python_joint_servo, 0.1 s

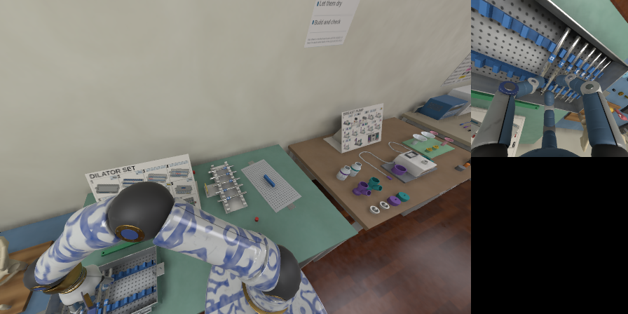R joints -57 44 20 89 -17 41 -8, 238 534 88, 1 16 -99, -1 99 16, 24, tips 0 -18 147, 18 10 147, -18 10 147. Torso joints 580. Base. Camera 17 123 768, 67 -25 -70, -34 -94 0
arm.servo_j([-0.991, 0.776, 0.351, 1.547, -0.305, 0.710, -0.131])
arm.gripper.move(0.024)
arm.move_thumb(0.000, -0.018, 0.147)
arm.move_index(0.018, 0.010, 0.147)
arm.move_middle(-0.018, 0.010, 0.147)
torso.move(0.580)
base.move(0.000, 0.000, 0.000)

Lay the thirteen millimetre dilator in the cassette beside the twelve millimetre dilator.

arm.servo_j([-0.934, 0.684, 0.361, 1.614, -0.264, 0.742, -0.123])
arm.gripper.move(0.021)
arm.move_thumb(0.000, -0.019, 0.146)
arm.move_index(0.016, 0.010, 0.147)
arm.move_middle(-0.016, 0.009, 0.146)
